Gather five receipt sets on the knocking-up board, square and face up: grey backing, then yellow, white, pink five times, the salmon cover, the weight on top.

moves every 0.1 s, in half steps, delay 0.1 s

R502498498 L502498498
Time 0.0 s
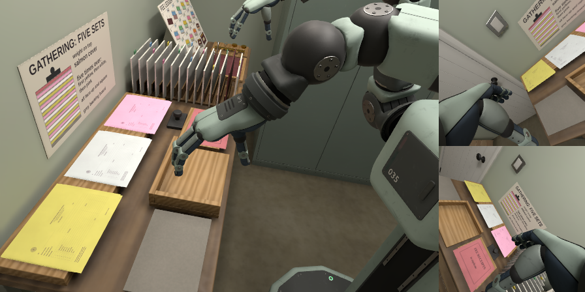C539 R530567453500600500401500487080t513490603i518589604m503590605r489590602e593519410 L507575332500600500599500513081t513510603i518411604m503411605r489410602e597524308

B499498495
B497493481
B495488463
B493483448
B491480440
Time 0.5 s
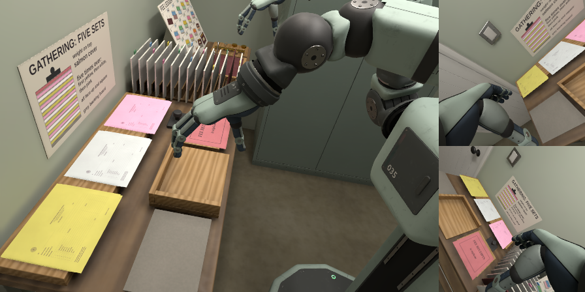C539 R538566464500600501400500495080t513490603i518589604m503590605r489590602e597519416 L505575346500600501600500505081t513510603i518411604m503411605r489410602e594524313

B491480440
B492482446
B493486458
B496492475
hold
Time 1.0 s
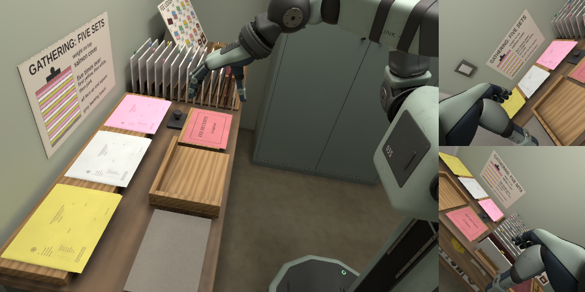C539 R564567494500600500401500514080t513490603i518589604m503590605r489590602e612519434 L509575384500600500599500486081t513510603i518411604m503411605r489410602e589524335

hold
L498502494
hold
hold
hold
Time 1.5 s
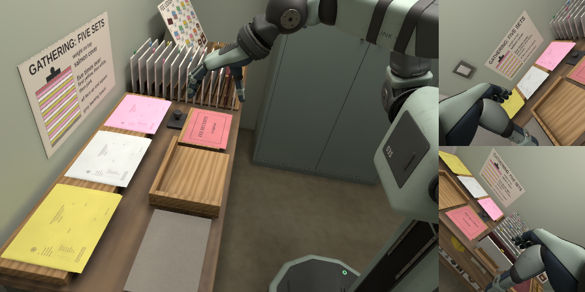C539 R564567494500600500401500514080t513490603i518589604m503590605r489590602e613519435 L508575384500600500599500486081t513510603i518411604m503411605r489410602e589524336

hold
hold
hold
hold
hold
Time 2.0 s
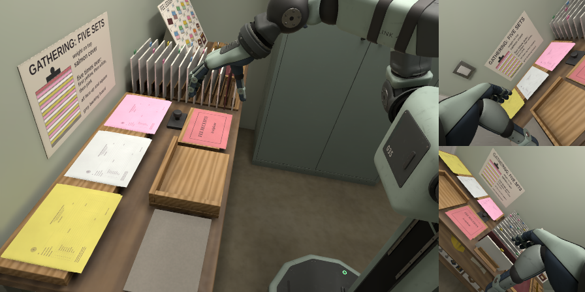C539 R564567494500600500401500514080t513490603i518589604m503590605r489590602e613519435 L509575384500600500599500486081t513510603i518411604m503411605r489410602e589524336

R498502500500500502500
R488508503498500504500e499502510
R475518506498500504500e501500516
R463524507498500506500e501502520
R455532509497500510500e498502524
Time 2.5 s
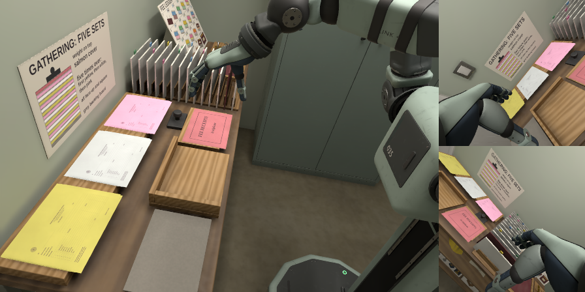C539 R560570495498600499401498514080t513490603i518589604m503590605r489590602e613519437 L509575384500600500599500486081t513510603i518411604m503411605r489410602e589524336

R447538508497500512500e500504530
R440542504497500512500e501504534
R434544497497500512500e501506536
R430544491497500514500e503506538
R429542483499500514500e505508540
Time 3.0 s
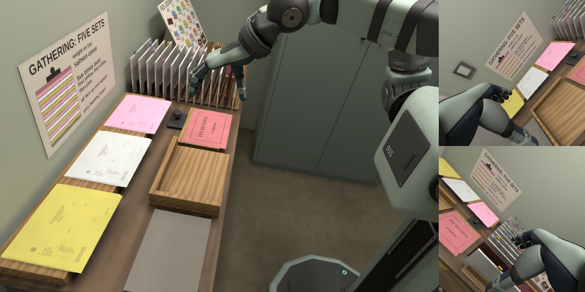C539 R543581497487599495402488514080t513490603i518589604m503590605r489590602e614520446 L509575384500600500599500486081t513510603i518411604m503411605r489410602e589524336

R430538475501502514500e505510540
R432532467501502514500e507510541
R437522459503500514500e507512541
R443512456505500512500e507512539
R451502454505502512500e507512537
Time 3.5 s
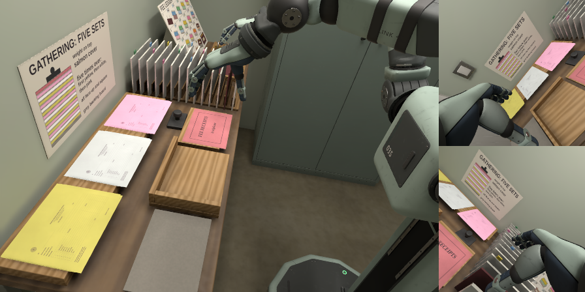C539 R523590489475597495404476515080t513490603i518589604m503590605r489590602e616523457 L509575384500600500599500486081t513510603i518411604m503411605r489410602e589524336

R459492453505502512500e509512535
R467484453507500513500e510514533
R477478458509500511500e508512531
R485474465507502509500e508512527
R488472469507502509500e506510523
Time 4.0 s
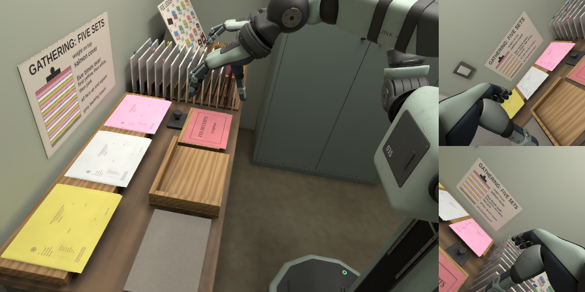C539 R513587478465594501407466514080t513490603i518589604m503590605r489590602e619526466 L509575384500600500599500486081t513510603i518411604m503411605r489410602e589524336

R492472473507500509500e505510518
R497476480506500506500e503508514
R501480486504502504500e501506510
R501486490e500504506
hold
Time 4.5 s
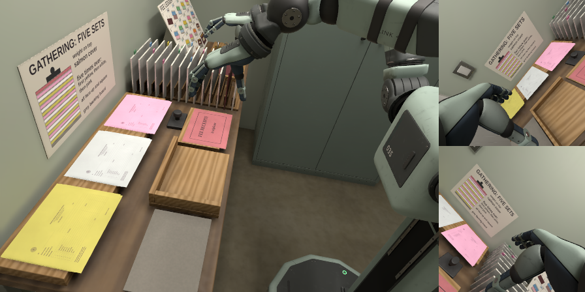C539 R511581473460591506410460514080t513490603i518589604m503590605r489590602e621528471 L509575384500600500599500486081t513510603i518411604m503411605r489410602e589524336

hold
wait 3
R504496494
hold
R504496496
hold
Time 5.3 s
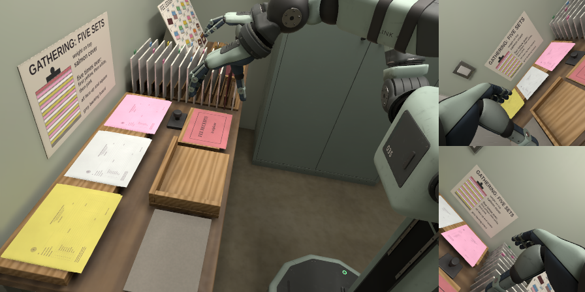C539 R511581473460592506410460514080t513490603i518589604m503590605r489590602e622528471 L509575384500600500599500486081t513510603i518411604m503411605r489410602e589524336

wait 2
Rm500498500
Ri498500500m500483498r500489501
Ri496500500m500460486r500467495
Ri496500500m501453466r501449473
Ri497500500m502466461r502457459
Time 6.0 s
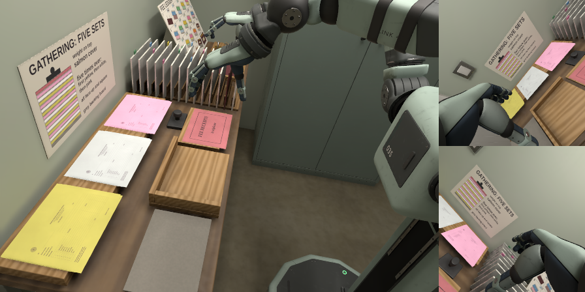C539 R512581473460592506410460514072t513490603i515589604m503560598r489566601e622528471 L509575384500600500599500486081t513510603i518411604m503411605r489410602e589524336

Rm502486472r502479460
Rm501497488
Rm500500496
Rt500501500 Lt500499500i500501500m500501500r500501500
R500502494502494506500t500504501i500497501 L503500490508508501500t500496501i500504501m500504500r500504500
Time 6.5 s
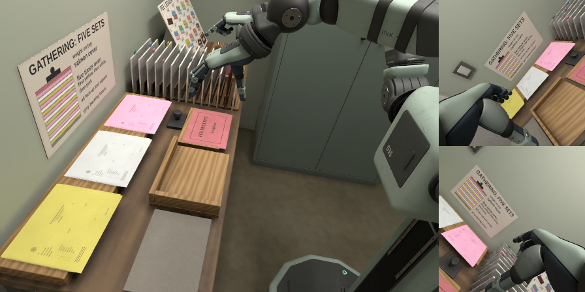C539 R512581473460592506410460514060t513490603i513589604m505537563r492534556e622528471 L509575384500600500599500486081t513510603i518411604m503411605r489410602e589524336

R497508490503484516500t500507501i500493501 L501502482518518499500t500493501i500507501m500508500r500508500
R491516483502480522500t500509501i500490501 L502506470524524502500t500491501i500509501m500510500r500510500
R485520483502480522500t500511500i500490500 L503512466526524504500t500489500i500510500m500511500r500510500
R481522483502482522500t500511500i500490500 L503516462526522506500t500489500i500510500m500511500r500510500
R479522482500484524500t500511500i500490500 L503518460523518508500t500489500i500511500m500511500r500511500
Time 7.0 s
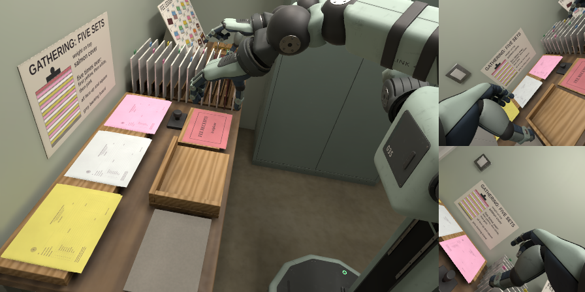C539 R508585470446584501416446500042t513502605i513577605m505537562r492534556e622533478 L509577379500598518595506469062t513498605i518424605m503423605r490422602e586525318

R479522482500486526500t500511500i500489500 L503518458521516510500t500489500i500511500m500511500r500511500
R479522482502488526500t500511500i500489500 L505520458519512511500t500489500i500511500m500511500r500511500
R477524484504490526500t500501500i500498500 L505522458517506513500t500489500i500510500m500511500r500511500
R475524484504492526500t500508499i500491499m500500499r500500498 L505520460517504515500t500497500i500503500m500501500r500506500
R475524484504496524500t500498500i500499500m500499500r500500499 L507522460515500519500t500502500i500501500m500501500r500502500
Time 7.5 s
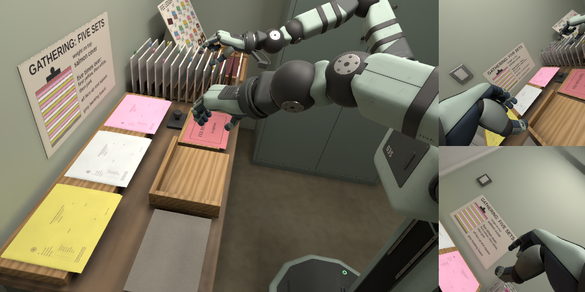C539 R501591466428569496432428490024t513514605i513564605m505537562r492534556e615544486 L509582369492593536589523462030t513482605i518440606m503440605r490439602e586534295

R475524484504500522500t500502500i500496500 L507524458510496521500t499500500i500502500m500502500r500502500
R475522484506502523500m500500501r500500501 L509524461508492523500t500498500i500502500m500502500
R475522484507502521500t501513498i501488498m500500499r500500499 L509526463506490523500t501487497i500507498m500503499
R475522484505504516500t500501500i500499500m500501500r500500501 L509528463504488524500t500498500i500501500m500502500
R475524486505506514500t500503500i500498500 L509530461502486526500t500497500i500502500
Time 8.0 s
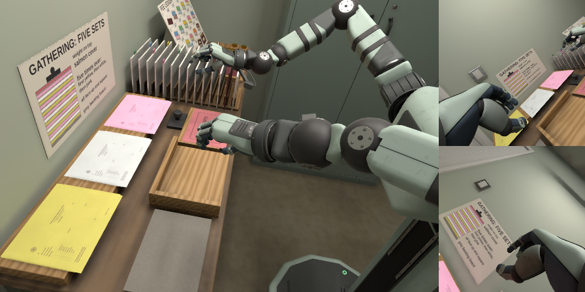C539 R493597462415553499447416486012t513521604i514555604m505536562r492534555e602554486 L510589358471586543584544470022t513477604i518444605m503441605r490442602e590543279

R473524486505508512500t499497501i499505501m500500501 L511530461500486526500t501491498i500506499m500504499
R473524486503510508500 L511532463500486526500t500501500i500499500m499500500
R473522488502510502500 L511534465498484524500m500499500
R475524490500510498500 L511538463496482522500
R475524490498512494500 L511540465495484520500
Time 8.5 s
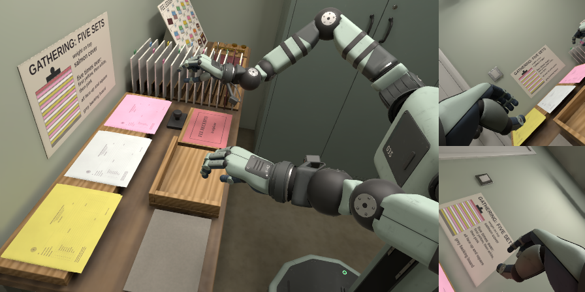C539 R484604458413548509452413488016t513519605i513559605m505536563r492534556e589562479 L512599347444575535574564482023t513478604i518443605m503443605r490442602e593558267

R477524492497512492500 L510542467495484518500
R476524494495510488500 L508546469493484516500
R478528496491510481500 L508550471493486514500
R482524501488510477500 L506548476491486507500
R488520503486510475500 L503544480492484501500
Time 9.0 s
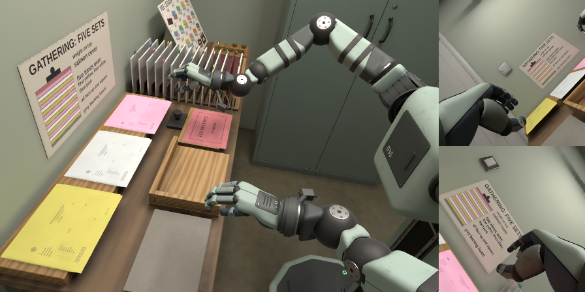C539 R478612457420558514441420497016t513519605i513559605m505536563r492534556e586564476 L513611339432569522569572487024t513479604i518442605m503442605r490442602e592572262

R492514505484508471500 L503536492490486497500
R491510507484508469500e500502500 L502528500490488493500
R495502508488506479500 L502516502494490496500
R502500504495502492500 L502506500
hold
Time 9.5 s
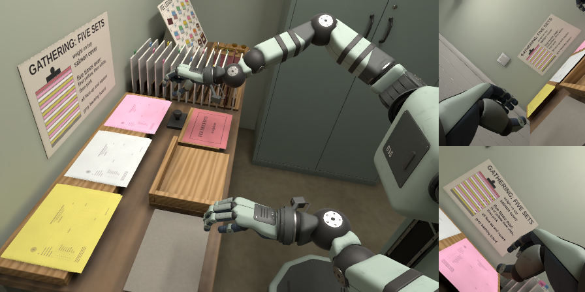C539 R476615458436576510425435511016t513519605i513559605m505536563r492534556e586565477 L513619336432573509572568490024t513479604i518442605m503442605r490442602e584574266

hold
hold
hold
R502500502
R502500504 L504500502
hold
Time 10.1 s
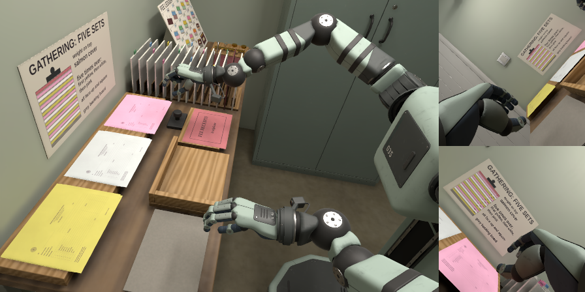C539 R476615458436576510425435511016t513519605i513559605m505536563r492534556e586565477 L513619336432573509572569490024t513479604i518442605m503442605r490442602e584574266

hold
hold
R504500500 L504502500
R502510500e496514498 L504512500e502512498
R502528502e496532498 L504528500e504528498
R502542500e496546498 L504542500500500500500e502542500
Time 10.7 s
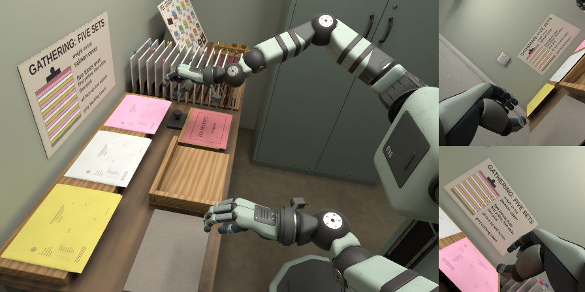C539 R476616459436576510425435511016t513519605i513559605m505536563r492534556e586566477 L513620337432573509572568490024t513479604i518442605m503442605r490442602e584575266

R502548500e496550498 L502550502e496550502
R502550500e496552498 L502552502e492550503
R502544500e496548498 L504544500e498544502
R502530500e498538498 L504532500e504532498
R504512500e498520498 Le502516498
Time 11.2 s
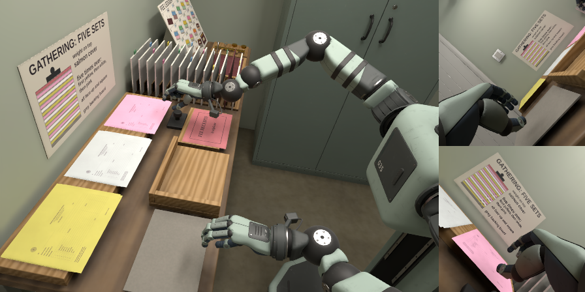C539 R476630459436576510425435511016t513519605i513559605m505536563r492534556e586578477 L513633337432573509572568490024t513479604i518442605m503442605r490442602e584588266

Re498506500 L504502500
hold
hold
hold
L492524501499500488500e493462518
